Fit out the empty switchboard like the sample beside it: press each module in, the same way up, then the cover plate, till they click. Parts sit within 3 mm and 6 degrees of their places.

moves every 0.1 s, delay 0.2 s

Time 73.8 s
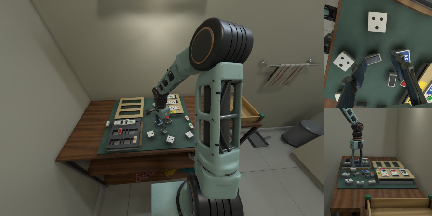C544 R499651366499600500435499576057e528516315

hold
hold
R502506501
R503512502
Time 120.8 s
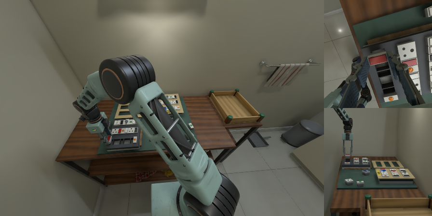C544 R416648341500600500493500600044e480529308

R500515500
R500520500
R500520500
R500509499
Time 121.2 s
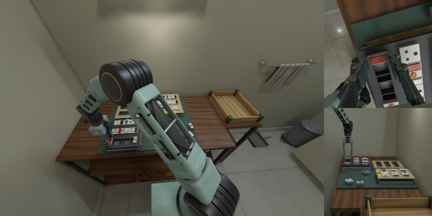C544 R416654341500600500492500600044e478532309

R500503500
R500501499
hold
hold
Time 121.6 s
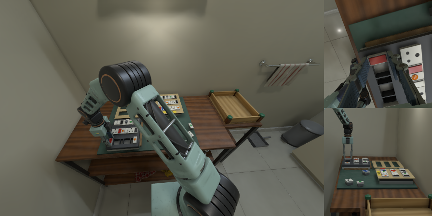C544 R416656341500600500492500600044e478533309

R500501500500500500513
hold
hold
hold
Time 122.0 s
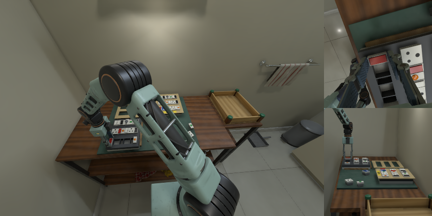C544 R416656341500600500492500600052e478533309

R502494501
R507485503500501500500
R517482509500508500500
R529486517500520500500
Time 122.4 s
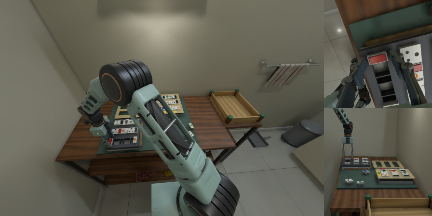C544 R417654341500600500492500600057e478532309

R536493520499530500500
R537498520499535500500
R536500519500537499500
R535500520500538499500
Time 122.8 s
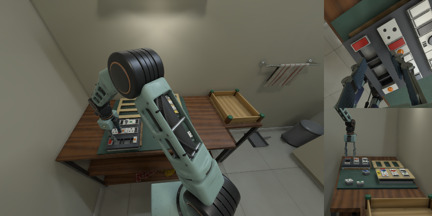C544 R429649348499600500526500597057e485526308

R535500520500538499500
R535500519500538500500
R535500519500538500500
R535500519500537499500
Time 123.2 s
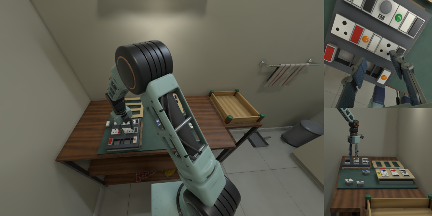C544 R445649357500600500574500567057e489523308

R535500520500537499500
R535500519500537499500
R535500519501538499500
R535500519501538500500
